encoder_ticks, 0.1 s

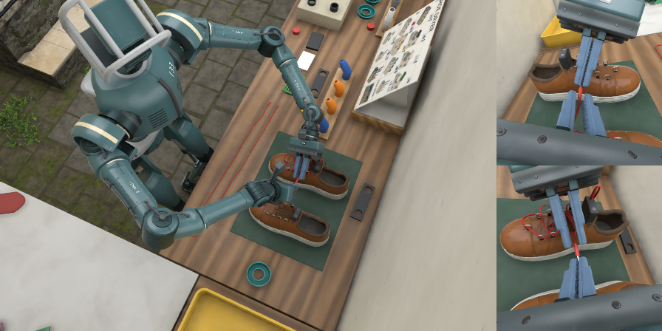R joints 96 29 -116 90 -82 22 -40, 564 -11 126, 35 61 -71, 91 -4 42, 2. L joints 69 36 -84 76 -43 40 -102, 567 35 125, 16 -89 -43, -91 3 -41, 12. Torso joints 399. Base. Camera 676 -530 1392, -20 38 -90, 90 43 -2
3138,2380,728,3072,1116,2298,1596,2,2830,2455,1092,2907,1562,2504,884,12,399,0,0,2048

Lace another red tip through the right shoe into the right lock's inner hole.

3137,2380,729,3072,1117,2299,1594,0,2828,2443,1091,2899,1560,2500,884,12,399,0,0,2048
